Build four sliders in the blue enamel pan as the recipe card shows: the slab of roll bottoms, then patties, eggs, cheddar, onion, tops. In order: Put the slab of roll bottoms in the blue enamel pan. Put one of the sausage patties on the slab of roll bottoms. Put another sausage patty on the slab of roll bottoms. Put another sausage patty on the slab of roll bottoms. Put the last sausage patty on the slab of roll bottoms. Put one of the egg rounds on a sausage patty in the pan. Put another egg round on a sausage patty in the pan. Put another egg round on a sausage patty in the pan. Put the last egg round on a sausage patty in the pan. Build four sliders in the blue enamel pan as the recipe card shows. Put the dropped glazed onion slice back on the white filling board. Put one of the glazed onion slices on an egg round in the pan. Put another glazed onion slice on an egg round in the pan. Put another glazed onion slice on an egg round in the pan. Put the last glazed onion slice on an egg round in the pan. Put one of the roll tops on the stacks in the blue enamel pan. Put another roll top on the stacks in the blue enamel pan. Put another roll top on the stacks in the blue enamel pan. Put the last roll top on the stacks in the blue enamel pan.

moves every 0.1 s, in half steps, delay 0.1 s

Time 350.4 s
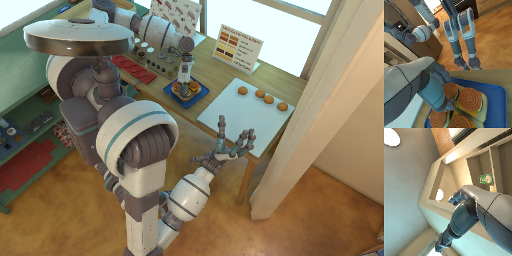C557 R530687374515419556554459426119t521486652i530630654m506630654e444761279 L477772497500600500505500600059t521482653i534403655m509402654e381675539

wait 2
L504484501
L514470502i500499500
L539464502e532484502
L565470503t500501500m500499500e561488504
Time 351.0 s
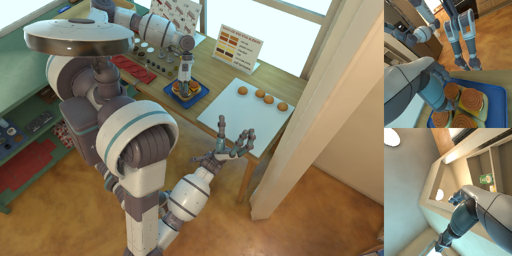C557 R530687374515419556554459426119t521486652i530630654m506630654e444761279 L478769497500600500505500600060t521482653i534402655m509402654e382674539

L590480505500502500500i500499500e582498501
L600496506t500501500m500499500e596510496
L606500507500502500500t500502500i500498500m500498500e600510491
L604500507m500499500e601510487
